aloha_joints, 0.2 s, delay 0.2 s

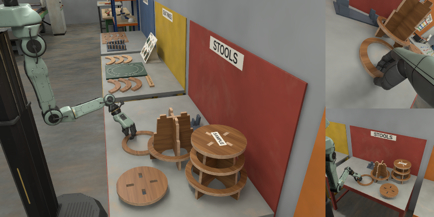R joints -26 -4 101 -34 -81 70, 506 93 19, 2 2 -100, 74 -67 0, 23, tips 20 35 148, 31 77 150, 8 78 149, -13 49 71. Torso joints 788. Base. Camera 636 -1380 976, 6 88 -46, 100 -7 -2
[-0.458, -0.069, 1.758, -0.592, -1.419, 1.216, 0.20, 0.020, 0.035, 0.148, 0.031, 0.077, 0.150, 0.008, 0.078, 0.149, -0.013, 0.049, 0.071, 0.788, 0.000, 0.000, 0.000]

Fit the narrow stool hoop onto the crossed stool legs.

[-0.570, -0.104, 1.854, -0.695, -1.505, 1.274, 0.07, 0.022, 0.060, 0.140, 0.029, 0.062, 0.145, 0.008, 0.065, 0.144, -0.013, 0.050, 0.068, 0.788, 0.000, 0.000, 0.000]
